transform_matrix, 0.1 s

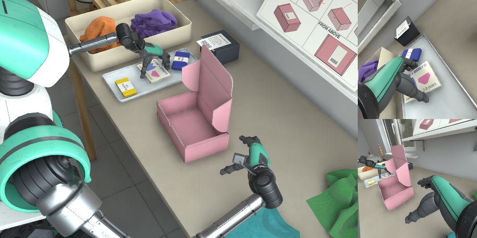R 553 -177 915, -24 71 -67, 82 51 25, 96, tips 15 -12 123, 21 105 124, 4 106 126, -12 107 122, -28 105 102. L 553 404 797, 2 1 -100, -99 -12 -2, 94, tips 15 8 124, 21 -99 126, 4 -102 125, -12 -101 122, -27 -98 105. Base. Camera 57 -855 1871, 31 64 -70, 91 -42 1
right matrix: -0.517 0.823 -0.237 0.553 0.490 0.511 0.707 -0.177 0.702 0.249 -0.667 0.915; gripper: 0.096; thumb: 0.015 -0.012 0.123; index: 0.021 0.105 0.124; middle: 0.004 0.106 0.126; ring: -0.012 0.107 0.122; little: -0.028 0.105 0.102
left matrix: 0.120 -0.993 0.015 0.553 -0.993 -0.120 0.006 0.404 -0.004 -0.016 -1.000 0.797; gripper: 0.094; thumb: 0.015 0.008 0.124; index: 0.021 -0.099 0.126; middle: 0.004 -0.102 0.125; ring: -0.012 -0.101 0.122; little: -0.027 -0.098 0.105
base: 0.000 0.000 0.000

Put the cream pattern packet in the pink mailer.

right matrix: -0.516 0.823 -0.237 0.554 0.490 0.511 0.706 -0.176 0.703 0.248 -0.667 0.915; index: 0.021 0.105 0.125; middle: 0.004 0.107 0.125; little: -0.028 0.104 0.103
left matrix: 0.120 -0.993 -0.004 0.552 -0.993 -0.120 0.000 0.404 -0.001 0.004 -1.000 0.793; gripper: 0.075; thumb: 0.016 -0.009 0.127; index: 0.021 -0.092 0.128; middle: 0.004 -0.096 0.126; ring: -0.013 -0.095 0.122; little: -0.027 -0.096 0.107
